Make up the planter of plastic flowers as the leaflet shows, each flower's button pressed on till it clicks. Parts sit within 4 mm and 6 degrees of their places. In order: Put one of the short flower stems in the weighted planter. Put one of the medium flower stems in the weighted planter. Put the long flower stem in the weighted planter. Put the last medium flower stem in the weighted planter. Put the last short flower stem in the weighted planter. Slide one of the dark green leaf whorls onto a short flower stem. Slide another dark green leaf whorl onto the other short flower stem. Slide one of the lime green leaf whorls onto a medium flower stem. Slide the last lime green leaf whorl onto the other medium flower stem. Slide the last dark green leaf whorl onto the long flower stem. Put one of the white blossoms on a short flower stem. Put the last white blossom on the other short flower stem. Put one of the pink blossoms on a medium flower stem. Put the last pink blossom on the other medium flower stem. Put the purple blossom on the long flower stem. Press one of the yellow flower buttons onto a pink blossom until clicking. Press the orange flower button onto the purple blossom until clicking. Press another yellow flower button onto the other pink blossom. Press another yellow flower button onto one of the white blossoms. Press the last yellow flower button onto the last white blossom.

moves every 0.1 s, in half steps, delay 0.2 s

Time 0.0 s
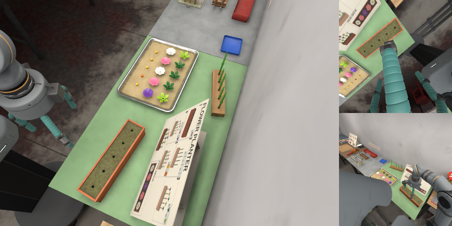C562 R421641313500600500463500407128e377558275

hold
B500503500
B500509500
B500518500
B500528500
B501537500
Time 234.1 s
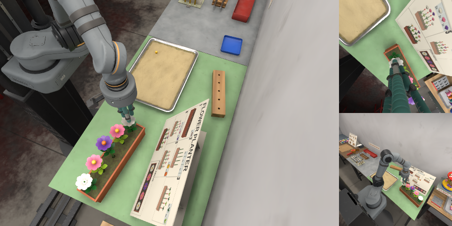C562 R463668341500600500596500472018e432561381

R518524601502514501500
R519532604500514500500
R518534601500514500500
R517532603502514501500
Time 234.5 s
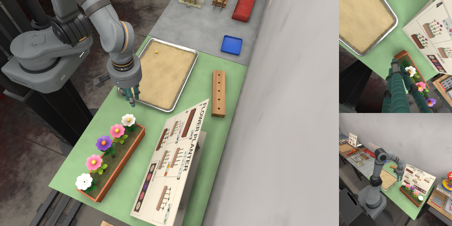C562 R467670358500600500593500464025e432560389

R519532604502516501500
R520532602501516498500
R517532603501514498500
R517532603501514498500
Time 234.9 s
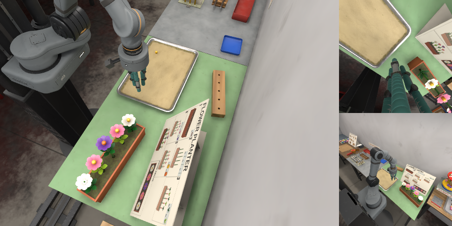C562 R471677380499600500589501454025e435561400

R518532601501514498500
R520532602503514499500e518522556
R520530602503516499500
R518530601501516498500
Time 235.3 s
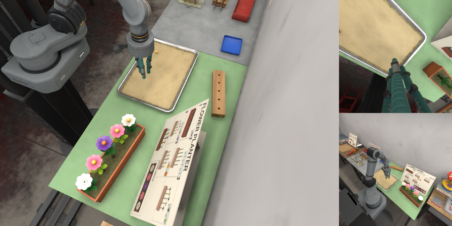C562 R474685403500600499583500444025e439564411

R518532601501514498500
R518532601503514499500
R519532604503514499500
R520532602501514498500
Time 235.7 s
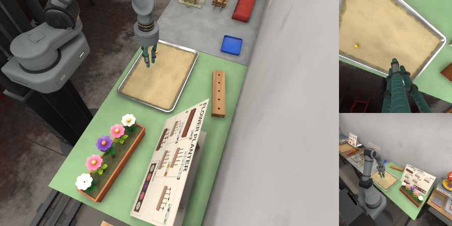C562 R478692425499600499576500435025e444570425

R518532601501514498500
R518532597503514499500
R516532582503512499500
R513532563501510498500
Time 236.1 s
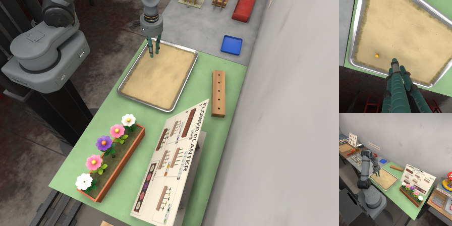C562 R482699447499600499569500427025e448578439

R508526538
R505518516504502497500
R503510504
R501504498
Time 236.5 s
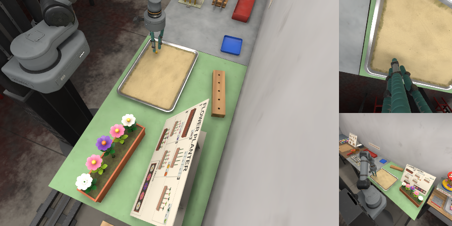C562 R485706462499600499563500423025e451587449

hold
hold
hold
hold
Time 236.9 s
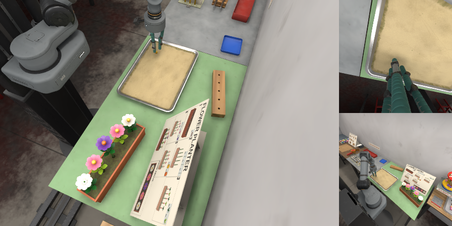C562 R485707462500600501563500422025e451587448

hold
R502514501
R502524501
R500526500
R500520500
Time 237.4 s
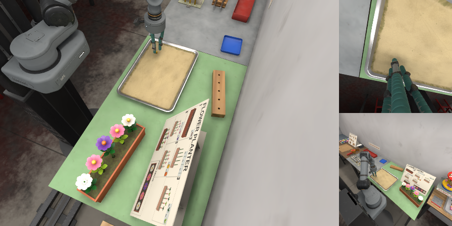C562 R485710462500600500563501422025e452589449

R500512500
hold
hold
R500500500500500500483
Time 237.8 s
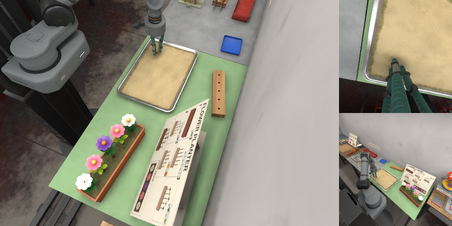C562 R485713462500600501563500422025e454591449

hold
hold
hold
hold
